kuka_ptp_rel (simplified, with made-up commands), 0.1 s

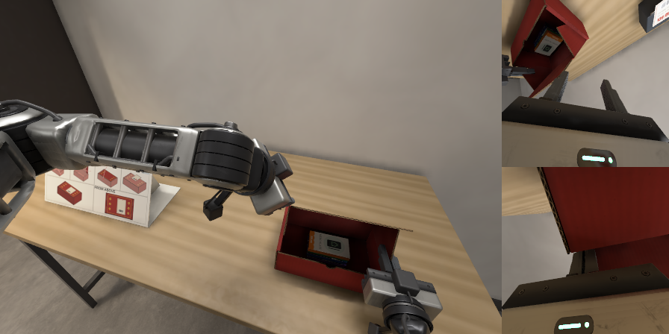R joints 49 50 -105 113 -47 -78 116, 470 -197 105, 99 -2 -10, 2 100 -1, 2. L joints 87 39 -88 129 45 -77 35, 451 50 263, 67 -26 -69, 69 57 45, 61. Torso joints 436. Base. Camera 124 23 544, 78 21 -59, 26 -97 0

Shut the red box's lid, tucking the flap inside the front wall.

R: GRIP(1.4)
L: PTP_REL {A1 2.41, A2 -5.97, A3 0.19, A4 -7.84, A5 7.71, A6 -1.80, A7 -8.30}
